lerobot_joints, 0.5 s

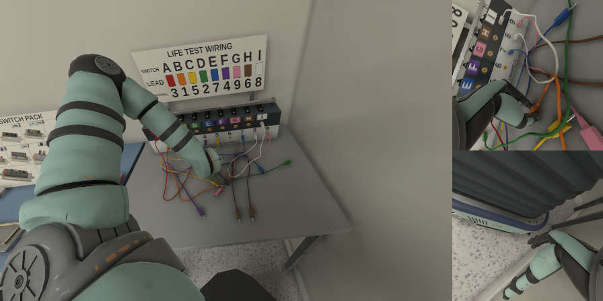R joints -15 13 -17 52 35 -22 -63, 57 -299 383, -21 -43 -88, 50 72 -47, 81, tips 13 -10 103, 18 89 104, 3 90 105. L joints -52 138 26 133 57 -72 132, 375 383 863, -10 27 -96, -94 -34 0, 3, tips 13 -26 104, 13 -47 106, 6 -37 57. Torso joints 219. Base. Head 41 37. Camera 137 57 1347, 51 52 -68, 65 -76 -10
{"right_j1.pos": -15.4, "right_j2.pos": 13.4, "right_j3.pos": -16.8, "right_j4.pos": 52.5, "right_j5.pos": 35.5, "right_j6.pos": -21.9, "right_j7.pos": -62.9, "right_grip.pos": 100, "right_thumb_x.pos": 12.6, "right_thumb_y.pos": -10.4, "right_thumb_z.pos": 103.3, "right_index_x.pos": 17.8, "right_index_y.pos": 89.0, "right_index_z.pos": 104.3, "right_middle_x.pos": 3.4, "right_middle_y.pos": 89.7, "right_middle_z.pos": 105.3, "left_j1.pos": -52.3, "left_j2.pos": 137.5, "left_j3.pos": 26.1, "left_j4.pos": 133.2, "left_j5.pos": 57.1, "left_j6.pos": -71.6, "left_j7.pos": 132.4, "left_grip.pos": 4, "left_thumb_x.pos": 12.6, "left_thumb_y.pos": -26.0, "left_thumb_z.pos": 104.4, "left_index_x.pos": 13.5, "left_index_y.pos": -46.5, "left_index_z.pos": 105.8, "left_middle_x.pos": 5.5, "left_middle_y.pos": -36.8, "left_middle_z.pos": 56.7, "t1.pos": 219.3, "forward.pos": 0.0, "left.pos": 0.0, "turn_left.pos": 0.0, "pan.pos": 40.8, "tilt.pos": 36.7}

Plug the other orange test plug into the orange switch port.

{"right_j1.pos": -15.5, "right_j2.pos": 13.4, "right_j3.pos": -16.8, "right_j4.pos": 52.6, "right_j5.pos": 35.5, "right_j6.pos": -21.9, "right_j7.pos": -62.9, "right_grip.pos": 100, "right_thumb_x.pos": 12.6, "right_thumb_y.pos": -10.3, "right_thumb_z.pos": 103.3, "right_index_x.pos": 17.8, "right_index_y.pos": 89.0, "right_index_z.pos": 104.3, "right_middle_x.pos": 3.4, "right_middle_y.pos": 89.6, "right_middle_z.pos": 105.3, "left_j1.pos": -48.1, "left_j2.pos": 134.9, "left_j3.pos": 24.9, "left_j4.pos": 134.7, "left_j5.pos": 59.2, "left_j6.pos": -71.9, "left_j7.pos": 128.8, "left_grip.pos": 0, "left_thumb_x.pos": 13.8, "left_thumb_y.pos": -35.5, "left_thumb_z.pos": 101.6, "left_index_x.pos": 14.6, "left_index_y.pos": -37.5, "left_index_z.pos": 102.8, "left_middle_x.pos": 5.5, "left_middle_y.pos": -37.9, "left_middle_z.pos": 53.6, "t1.pos": 219.3, "forward.pos": 0.1, "left.pos": 0.2, "turn_left.pos": 0.0, "pan.pos": 40.7, "tilt.pos": 36.7}
